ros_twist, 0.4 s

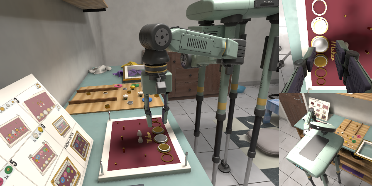R 531 509 108, 0 0 -100, 100 -1 0, 36. Base. Camera 618 1007 383, -7 -93 -35, -99 9 -5

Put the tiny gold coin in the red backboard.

twist: {linear: {x: 0.087, y: -0.219, z: 0.009}, angular: {x: 0.00, y: 0.00, z: 0.00}}
gripper: {position: 0.036}
cmd_vel: {linear: {x: 0.000, y: 0.000}, angular: {z: 0.000}}
